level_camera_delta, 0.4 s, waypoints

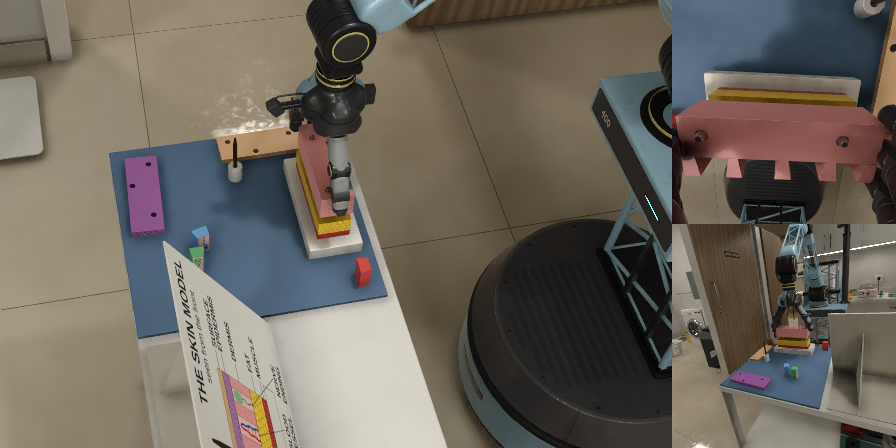R 78 1279 1113, -1 100 0, -24 0 97, 152, tips 0 -94 175, 30 85 178, 0 86 178, -30 85 178. Camera 2237, 6 79 61, 100 -7 0

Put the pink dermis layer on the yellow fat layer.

R501516500499500501490t500519507i500490503m500487504r500489503
